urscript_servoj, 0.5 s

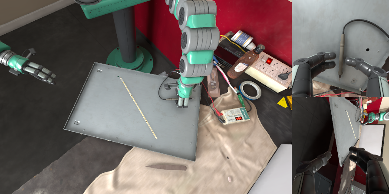R joints 47 16 19 23 31 22 -135, 518 -544 850, 64 58 -50, 37 34 87, 45, tips 0 -32 146, 12 30 147, -12 30 147. L joints -13 31 -5 -5 0 34 -2, 824 -71 784, 5 -3 -100, -91 42 -6, 20, tips 0 19 130, 12 -17 131, -12 -18 131. Camera 978 -338 1395, -34 20 -92, 46 89 2
servoj([0.8233, 0.2843, 0.3387, 0.3955, 0.5406, 0.3896, -2.3596]) # right
rq_move(165) # right
set_thumb([0.000, -0.032, 0.146]) # right
set_index([0.012, 0.030, 0.147]) # right
set_middle([-0.012, 0.030, 0.147]) # right
servoj([-0.2229, 0.5456, -0.0874, -0.0897, -0.0061, 0.6015, -0.0339]) # left
rq_move(215) # left
set_thumb([0.000, 0.019, 0.130]) # left
set_index([0.012, -0.017, 0.131]) # left
set_middle([-0.012, -0.018, 0.131]) # left

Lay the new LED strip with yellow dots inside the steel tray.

rq_move(164) # right
set_thumb([0.000, -0.033, 0.146]) # right
servoj([-0.2484, 0.5348, -0.0708, -0.0607, -0.0027, 0.5743, -0.0401]) # left
set_index([0.012, -0.018, 0.131]) # left
set_middle([-0.012, -0.018, 0.130]) # left
